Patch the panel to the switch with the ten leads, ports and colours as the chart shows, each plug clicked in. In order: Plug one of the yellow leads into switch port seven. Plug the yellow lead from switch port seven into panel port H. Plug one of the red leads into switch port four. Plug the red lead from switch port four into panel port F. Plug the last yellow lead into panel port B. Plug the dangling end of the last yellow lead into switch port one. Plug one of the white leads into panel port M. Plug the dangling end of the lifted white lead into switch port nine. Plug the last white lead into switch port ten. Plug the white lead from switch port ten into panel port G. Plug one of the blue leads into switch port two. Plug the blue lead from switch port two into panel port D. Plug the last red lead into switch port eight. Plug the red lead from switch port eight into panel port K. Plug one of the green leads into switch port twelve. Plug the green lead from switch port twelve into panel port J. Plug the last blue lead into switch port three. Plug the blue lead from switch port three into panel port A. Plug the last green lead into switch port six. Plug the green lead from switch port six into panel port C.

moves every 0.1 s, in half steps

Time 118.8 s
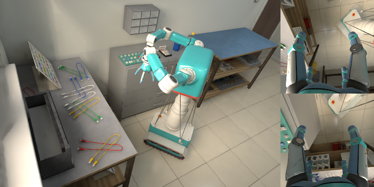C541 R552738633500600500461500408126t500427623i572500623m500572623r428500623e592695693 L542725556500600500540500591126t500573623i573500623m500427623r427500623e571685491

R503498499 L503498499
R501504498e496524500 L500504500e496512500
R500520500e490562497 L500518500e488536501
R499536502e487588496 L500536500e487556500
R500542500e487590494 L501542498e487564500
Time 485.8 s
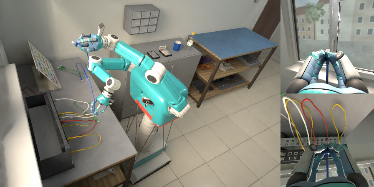C541 R465740469457579457495451413015t500491623i510500624m500519623r481500624e450706553 L446619463435472429461432562004t500504621i506500622m500486622r483500622e545658478

Rt500505500i500500499 Lm496533473r536504470
Rt500503499i494500497m500496499r505500498 Lm496533473r536504470
Rt500509493i482500490m500485493r517500492 Lm496533473r536504470
Rt500513490i477500485m500479488r522500487 Lm496533473r536504470
Rt500515489i475500482m500476486r524500486 Lm496533473r536504470
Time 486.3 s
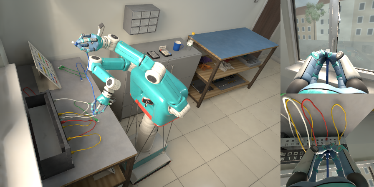C541 R465740469457579457495451413007t500495622i507500623m500516622r484500622e450706553 L446619463435472429461432562004t500504621i506500622m500486622r483500622e545658478

Rt500517488i472500479m500474483r526500483 Lm495533473r536504470
Ri472500478r526500483 Lm495533473r536504470
R499498502501496503500t500517487i471500477m500473482r527500482 L503502499m495533473r536504470
R496498503504488509500i471500476r528500481 L504516496501502498500m495533473r536504470
R493500505513476520500t500518486i470500475m500472480 L509540487504502496500m495533473r536504470
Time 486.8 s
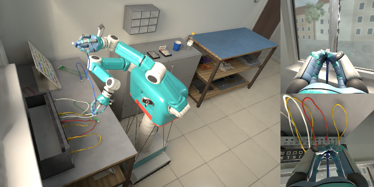C541 R464740469456579457500452412006t500496621i507500623m500516622r485500622e450705554 L446621463434473429461432562004t500504621i506500622m500486622r483500622e546657476

R487502509523460534500i469500474m500471480r529500480 L514572476508504493500m495533473r536504470e535474457
R479504510531448545500m500471479r530500479 L518596469510506489500m495533473r536504470
R477504511536444549500t500519485i468500472m500470478 L520610465511506487500m495533474r536504470
R477504511540442554500r531500478e502470514 L519618462512506486500m495533474r536504470
R476504513544440555500t500520484i467500471m500469477r531500477e504466515 L519620462512506486500m495533474r536504470
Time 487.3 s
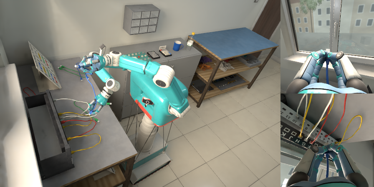C541 R458742471446571456554490417006t500497621i506500622m500515622r485500622e449700557 L450648454429486431458431558004t500504621i506500622m500486622r483500622e554652461

R476504513547442554500i467500470m500468476r532500476e504468513 L521618463512506486500m495533474r536504470
R476504513547446554500t500521482i466500467m500467474r534500474 L519618462512506486500t500479482i466500468m495532475r535505472
R476504513549448554500t500522482i465500467m500466473r534500473 L519618462513506488500t500481485i468500472m495529479r533505476e503514453
R476504513551450554500 L519618462513506488500t500484489i473500479m494524485r529505481e500518455
R478504513553450555500 L519618462512506486500m494524484r529505480e495522453
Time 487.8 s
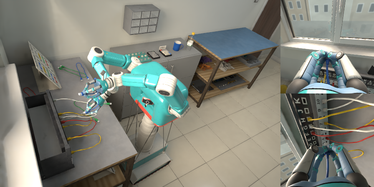C541 R451743475435561454576554463005t500497621i506500622m500516622r485500622e451692560 L455682444424502435453430553004t500504621i506500623m500486622r483500622e556655448

R477504511555452556500 L519618462512506486500m494524484r529505480e491528451
R477504511557456555500 L519616462511506487500t500484488m494524484r529505480e490532453
R477506511558460554500 L519618462511506487500m494524484r529505480e487538454
R476504513560460554500 L520616461511506487500m494524484r529505480e487542454
R476504513562462555500 L519618462512506486500m494524484r529505480e486546453
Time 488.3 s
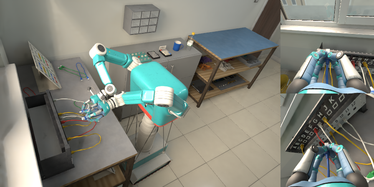C541 R444745478425549455538587530005t500497621i506500622m500516622r485500622e455684559 L459715433421518441447431549004t500504621i506500623m500486622r484500622e553664435

R477504511561466553500 L517620462512506486500m494524484r529505480e484552452
R479504510555472547500 L517618462511508487500m494524484r529505480e486556453
R484502510546478538500 L516614463511508487500m494524484r529505480e488556456
R490500506531484527500 L512606468510506489500m494524484r529505480e487556464
R496498504519492516500 L503592477509504491500m494524484r529505480
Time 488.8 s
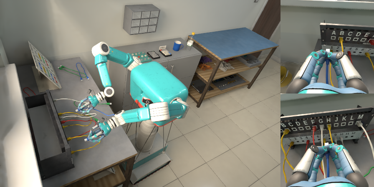C541 R438746480419538455493570572005t500497621i506500622m500516622r485500622e460679555 L463748423421533449442432546004t500504621i506500623m500486622r484500622e549679423

L489574490508504493500m494524485r529505480
R502496501502500501500 L477554502505504494500m494524485r529505480
L463534515m494524485r529506480
L454518524501500498500m494524485r529506480
L450510529m494524485r529506480
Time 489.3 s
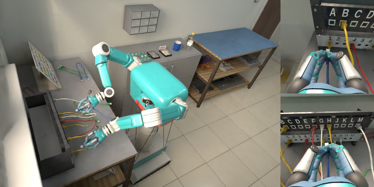C541 R438747480419537456490566574005t500497621i506500622m500516622r485500622e461678554 L455762425422539452440433544004t500504621i506500623m500486622r484500622e541689424

L452510525m494524485r529506480
L461520516m494524485r529506480
L473526505m500526482r527500483
L482526496
L489520495
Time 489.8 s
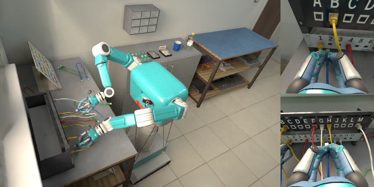C541 R438747480419538456490566574005t500497621i506500622m500516622r485500622e461678554 L446769427422539452440433544004t500504621i506500623m500486622r483500622e534697429

L496510498
hold
L502496501
hold
hold
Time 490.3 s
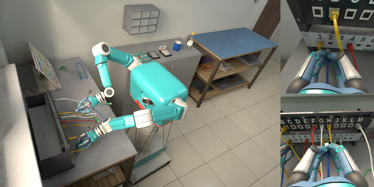C541 R438747480419537456490567574005t500497621i506500622m500516622r485500622e461678555 L445770427422539452440433544004t500504621i506500623m500486622r483500622e533698429

Rr534501474
hold
hold
hold
Rm501466472 L492500498498502504500
Rr534501474 L483502498495504506500
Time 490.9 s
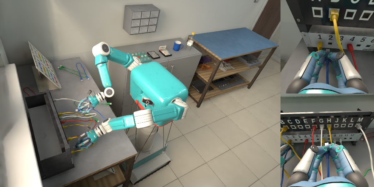C541 R438747480419537456490567574005t500497621i506500622m500516622r485500622e461678555 L444770427421538452441433545004t500504621i506500623m500486622r483500622e533699429

Rm501466472r534501474 L481502497495502506500
Rm501466472r534501474 L482500496496502504500
Rm501466472r534501474 L485498495498502504500
Rm501466472r534501474 L487498496
Rm501466472r534501474 L487496496
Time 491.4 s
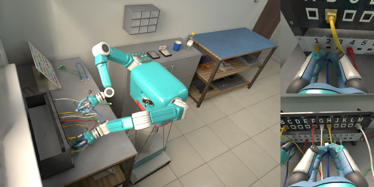C541 R438747480419538456490567574005t500497621i506500622m500516622r485500622e461678555 L439771426419534453444432548004t500504621i506500623m500486622r483500622e531703430

Rm501466472r534501474 L489496495
Rm501466472r534501474 L492498494
Rm501466472r534501474 L494498495
Rm501466472r534501474 L493498496
Rm501466472r534501474 L493496496t500483487i471500476m500528480r529500481
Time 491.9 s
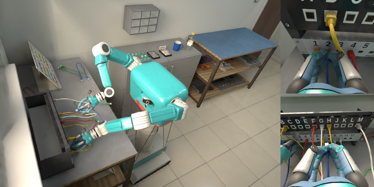C541 R438747480419537456490567574005t500497621i506500622m500516622r485500622e461678555 L437771424419534453444432548004t500504621i506500623m500486622r483500622e531704430

Rm501466472r534501474 Lt500481485i468500473m500531477r532500478
Rm501466472r534501474 Lt500479482i466500468m500533473r534500474
Rm501466472r534501474 Lt500478481i465500466m500535471r536500472
Rm501466472r534501474
Rm501466472r534501474
Rm501466472r534501474 L495496497
Rm501466472r534501474 L493498496
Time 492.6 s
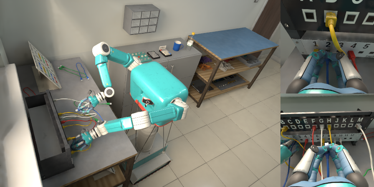C541 R438747480419537456490567574005t500497621i506500622m500516622r485500622e461678554 L437771424419534453444432548004t500504621i506500622m500486622r483500622e531704430

Rm501466472r534501474 L491498496
Rm501466472r534501474 L489498495
Rm501465472r534501474 L487498494
Rm501465472r534501474 L485498490
Rm501465472r534501474 L483498489
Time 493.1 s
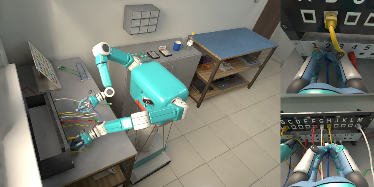C541 R438746480419537456490567574005t500497621i506500622m500515622r485500622e461678554 L435771424419534453444432548004t500503621i506500622m500486622r483500622e530705431

Rm501465472r534501474 L481500488t500478482
Rm501465472r534501474 L485500490
Rm501465472r534501474 L485500490
Rm501465471r534501474
Rm501465471r534501474 L488500492
Rm501465471r534501474 L491500496
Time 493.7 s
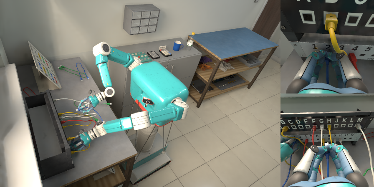C541 R438746480419537456490567574005t500497621i506500622m500515622r485500622e461678554 L435771423419534453444432548003t500503620i506500622m500486622r483500622e530705431

Rm501465471r534501474 L495498497
Rm501465471r534501474 L496498498
Rm501465471r534501474
Rm501465471r534501474
Rm501465471r534501474
Rm501465471r534501474
Rm501465471r534501474
Rm501465471r534501474
Rm501465471r534501474
Rm501465471r534501474
Rm501465471r534501474 L500498500
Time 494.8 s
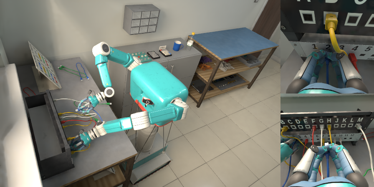C541 R438746480419537456490567574005t500497621i506500622m500515622r485500622e461678554 L435771423419534453444432548003t500503621i506500622m500486622r483500622e530705431

Rm501465471r534501474 L502498501
R500498500m501465471r534501474
Rm501465471r534501474 L500498500t500479482i465500467m500534471r535500472
Rm501465471r534501474 Lt500487489i474500478m500526481r528500481
Rm501465471r534501474 Lt500504498i496500494m500508494r511500494
Rm501465471r533501474 Lt500517502i514500500m500494500r497500500
Rm501465471r533501474 Lt500518503i516500501m500491501r494500501
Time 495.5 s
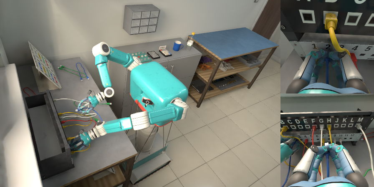C541 R438747480419537456490567574005t500497621i506500622m500515622r485500622e461678554 L435771423419534453444432548010t500509620i508500621m500485622r483500622e530705431

Rm501465471r533501475 Lt500518503m500492501
Rm501465471r533501475 Lt500512502m500493502r495500502
Rm501465471r533501475 L500496500m500494501r498500501
Rm501465471r533501475 Lt500505501i499500500m500499500r501500499
Rm501465471r533501475 L500494500t500497499i492500497m500508497r508500496
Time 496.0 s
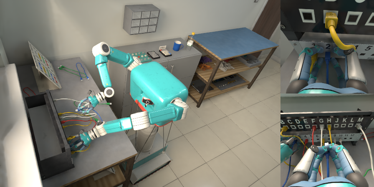C541 R438747480419537456490567574005t500497621i506500622m500515622r485500622e461678554 L435772423419534453444432548033t500523622i521500623m500477623r478500623e530705431

Rm501465471r533501475 L502494501t500491497i485500494m500516493r515500493
Rm501465471r533501475 L504494502t500485494i480500489m500522489r520500490
Rm501465471r533501475 L507494504t500489496i487500493m500515493r516500493
Rm501465471r533501475 L519490512t500498500i498500500m500508497r510500497
Rm501465471r533501475 L535486520t500504503i502500503m500505499r507500498
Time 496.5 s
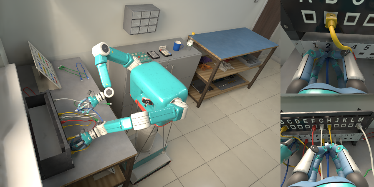C541 R437747480419538456490566574005t500497621i506500622m500515622r485500622e461678554 L437771424419533452444432548013t500511618i507500617m500485621r484500622e531704430

Rm501465471r533501475 L548480529t500505503i503500503e513464496
Rm501465471r533501475 L554470531t500503502i504500503m500502500r503500499
Rm501465471r533501475 L557464533498500499500t500502501i504500502m500498501r498500501
Rm501465471r533501475 L561456535t500507503i512500504m500489504r489500504
Rm501465471r533501475 L565446539i511500503m500489503
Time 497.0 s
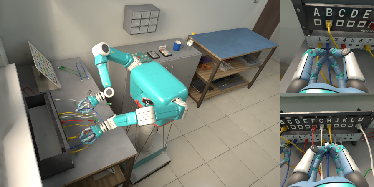C541 R438747480419538456490567574005t500497621i506500622m500515622r485500622e461678554 L452762433418533453444432548021t500518622i515500622m500484622r484500622e536693429

Rm501465471r533501475 L569442541r492500502
Rm501465471r533501475 L570440539
Rm501465471r533501475 L566440533t500503500i505500500m500496500r496500500
Rm501465471r533501475 L552450490498498490500t500503500r496500500
R503496495m501465471r533502475 L537460443495498482500m500497500
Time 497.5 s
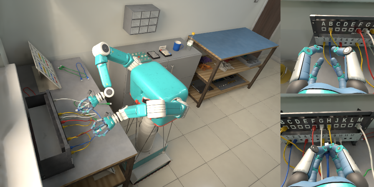C541 R438747480419537456490567574005t500497621i506500622m500515622r485500622e461678554 L468747437420537452441436549034t500524623i524500623m500477623r477500623e546677427

R513492460m501465471r533502475 L529464405498498477500
R523486422m501465471r533502475 L530462390503500477500e597476445
R531484397m501465471r533502475 L537454389508500484500e613498429
R528484389m501465471r533502475 L544450394511502487500e619508436
R513492402m501465471r533502475 L544448412512502495500e612514451
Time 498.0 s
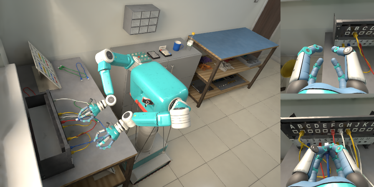C541 R443744456419538456490566574005t500497621i506500622m500515622r485500622e468682540 L478737408428551454431444545036t500524623i525500623m500475623r475500623e574673412

R495500424500500500500m501465471r533502475 L538448432511502501500e595512467
R474510445500500500500m501465471r533502475 L529462456508502502500e564506483
R460514460m501465470r533502475 L518474473505502503500e538500495
R461514476m501465470r533502475 L508486488
R471510486m501465470r533502475
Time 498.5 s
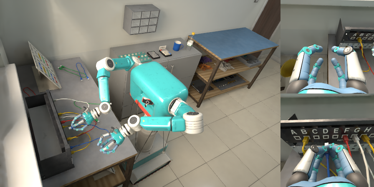C541 R435748444418538456491566574005t500497621i506500622m500515622r485500622e471692531 L484730399426553458433440543036t500524623i525500623m500475623r475500623e590674408

R488504492m502465470r533502475
Rm502465470r533502475
Rm502465470r533502475
R501496503m502465470r533502475
Rm502465470r533502475
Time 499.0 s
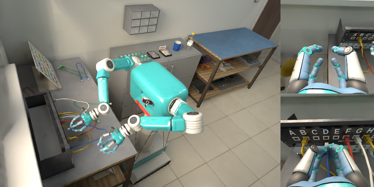C541 R434748443419538456491566574005t500497621i506500622m500515622r485500622e471694530 L484730399426553458433440543036t500524623i525500623m500475623r475500623e589674408

Rm502465470r533502475
Rm502465470r533502475
Rm502465470r533502475
Rm502465470r533502475
Rm502465470r533502475
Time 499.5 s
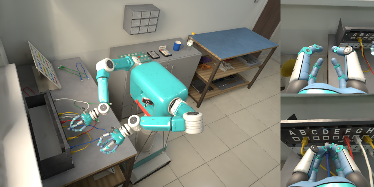C541 R434748443419538456491566574005t500497621i506500622m500515622r485500622e471694531 L484730399426553458433440543036t500524623i525500623m500475623r475500623e589674408

Rm502465470r533502475
R496496498495502497500m502465470r533502475
R489498495489502495500m502465470r533502475
R487498491487502496500m502465470r533502475
R487498491488504496500m502465470r533502475
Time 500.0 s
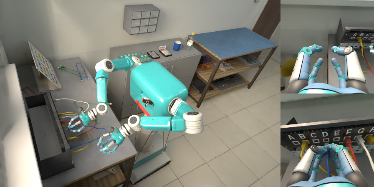C541 R432748442419537455494572569005t500497621i506500622m500515622r485500622e470695531 L484730399426553458433440543036t500524623i525500623m500475623r475500623e589674408

R487498491493502496500m502465470r533502475
R488498492496500498500m502465470r533502475
R489496495m502465470r533502475
R493496496m502465470r533502475
R493496496m502465470r533502476
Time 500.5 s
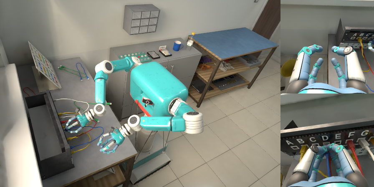C541 R429748440419537454495574567005t500497621i506500622m500515622r485500622e469698530 L484730399426553458433440543036t500524623i525500623m500475623r475500623e589674408

R495496497m502465470r533502476
R495496497m502465470r533502476
Rm502465470r533502476
Rm502465470r533502476
Rm502465470r533502476
Rm502465470r533502476
Rm502465470r533502476
Rm502465470r533502476
R494498499m502465470r533502476
R492498498m502465470r533502476
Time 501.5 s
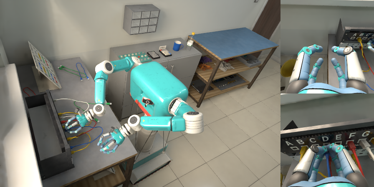C541 R428748439419537454495574567005t500497621i506500622m500515622r485500622e469698530 L484730399426553458433440543036t500524623i525500623m500475623r475500623e589674408

R490498497m502465470r533502476
R490498497m502465470r533502476
R487498496m502465470r533502476
R483498494m502465470r533502476
R479500492m502465470r533502476
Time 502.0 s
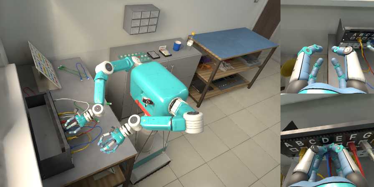C541 R427748438419537454495574567005t500497620i506500622m500516622r485500622e469699529 L484730399426553458433440543036t500524623i525500623m500475623r475500623e589674408

R479500492m502465470r533502476
R483500494m500466473r535500472
hold
R485500495
R488500496
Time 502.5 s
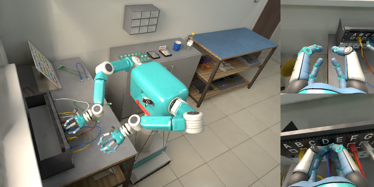C541 R426748438419537454495574567005t500497620i506500622m500516622r485500622e469700529 L484730399426553458433440543036t500524623i525500623m500475623r475500623e589674408

R494498499
R496498500
hold
hold
R496498500
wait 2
R499498502 L504496502510496503500
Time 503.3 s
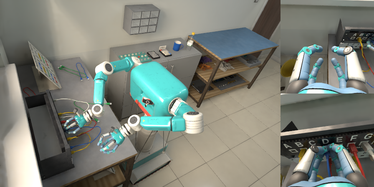C541 R426748438419537454495574567005t500497620i506500622m500516622r485500622e469700529 L484730399426553458433439542036t500524623i525500623m500475623r475500623e589674408

R504496502t500516488i471500477m500472482r528500481 L507492504521488506500
R502496501t500506496i489500494m500490495r511500495 L515486505538476512500
Rt500499500i501500500m500501500r499500500 L522480509553466520500
R500496500t500498500i502500500m500502500r498500500 L526478511563460522500
Rt500497500i503500500m500503500r497500500 L529476510568456520500
